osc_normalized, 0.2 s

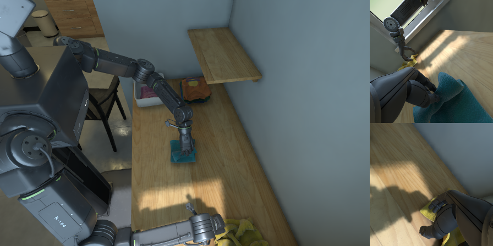R 541 -349 55, -20 -5 -98, 94 27 -20, 40, tips 13 13 105, 17 66 105, 3 66 105, -11 66 102, -23 68 92. L 481 -22 73, -1 0 -100, -4 100 0, 2, tips 13 -30 105, 18 -45 106, 1 -44 105, -11 -39 103, -23 -40 92. Base. Camera 417 -461 864, 9 62 -78, 99 -13 2

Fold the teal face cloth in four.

[0.000, 0.000, 0.000, 0.000, 0.000, 0.000, 0.00, 0.000, 0.000, 0.000, 0.000, 0.000, 0.000, 0.000, 0.000, 0.000, 0.000, 0.000, 0.000, 0.000, 0.000, 0.000, 0.011, 0.063, -0.074, 0.000, 0.000, 0.000, 1.00, 0.000, 0.000, 0.000, 0.000, 0.000, 0.000, 0.000, 0.000, 0.000, 0.000, 0.000, 0.000, 0.000, 0.000, 0.000, 0.000, 0.000, 0.000]
